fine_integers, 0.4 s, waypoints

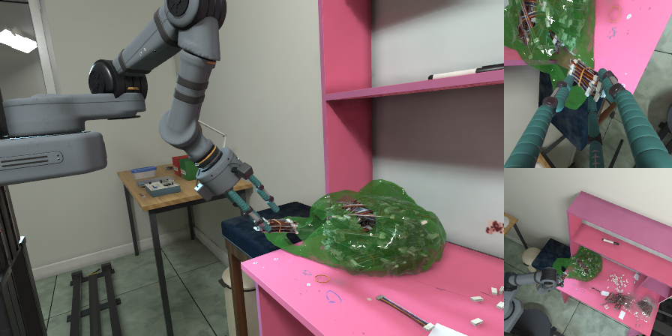R 480 -160 115, 60 -6 -80, -48 -83 -30, 53. Camera 124 -764 371, 47 86 -18, 87 -49 -8
48044,-16024,11468,-27248,8693,-9406,5322

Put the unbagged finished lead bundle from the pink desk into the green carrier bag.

57165,-15022,6552,-26663,9306,-10334,4036
